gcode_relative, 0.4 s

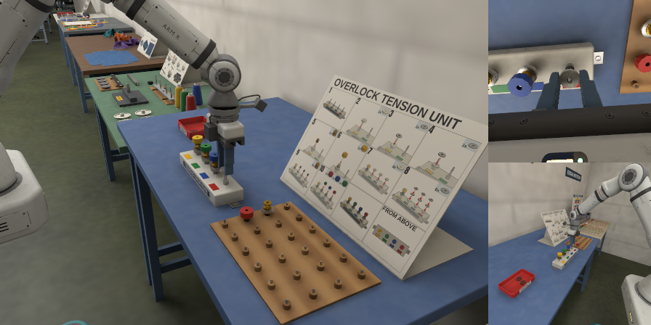R 536 -295 82, -1 1 -100, -18 -98 -1, 26. Camera 79 -982 497, 54 72 -44, 80 -60 -1

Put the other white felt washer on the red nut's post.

G91 G1 X0.1 Y0.1 Z-21.7 A0.0 B0.0 C0.0 S0.0
